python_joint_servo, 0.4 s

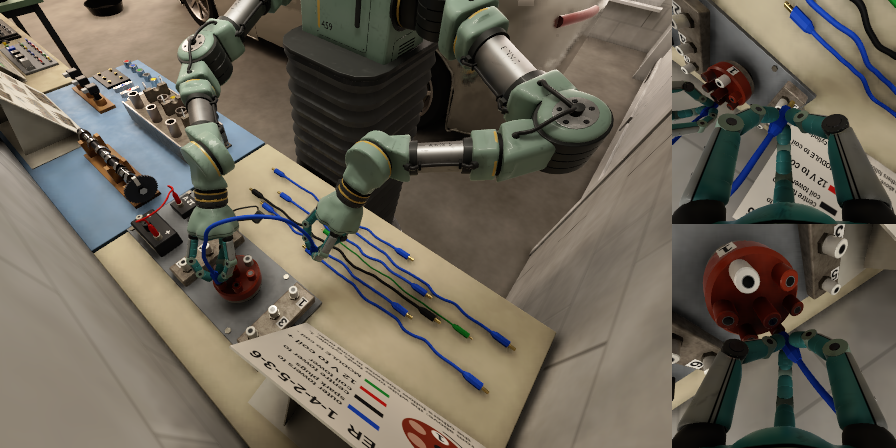R joints 72 -6 -88 53 74 -60 44, 656 152 942, 44 34 -83, 66 51 55, 10, tips 0 -7 144, 11 9 146, -13 10 146. L joints 78 65 -99 122 72 -64 62, 485 277 966, 43 -18 -89, -81 35 -47, 11, tips 0 11 145, 13 -8 145, -12 -7 145. Torso joints 470. Base. Camera 733 536 1535, -46 -39 -80, -66 75 2
right.servo_j([1.259, -0.097, -1.530, 0.926, 1.295, -1.054, 0.774])
right.gripper.move(0.010)
right.move_thumb(0.000, -0.007, 0.144)
right.move_index(0.011, 0.009, 0.146)
right.move_middle(-0.013, 0.010, 0.146)
left.servo_j([1.361, 1.127, -1.727, 2.126, 1.261, -1.121, 1.086])
left.gripper.move(0.011)
left.move_thumb(0.000, 0.011, 0.145)
left.move_index(0.013, -0.008, 0.145)
left.move_middle(-0.012, -0.007, 0.145)
torso.move(0.470)
base.move(0.000, 0.000, 0.000)

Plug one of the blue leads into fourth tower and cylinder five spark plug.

right.servo_j([1.229, -0.119, -1.533, 0.863, 1.287, -1.018, 0.727])
right.gripper.move(0.013)
right.move_thumb(0.000, 0.005, 0.136)
right.move_index(-0.022, -0.003, 0.121)
right.move_middle(0.018, -0.003, 0.124)
left.servo_j([1.361, 1.125, -1.727, 2.117, 1.265, -1.116, 1.078])
left.move_thumb(0.000, 0.002, 0.140)
left.move_index(-0.019, -0.001, 0.124)
left.move_middle(0.021, 0.003, 0.121)
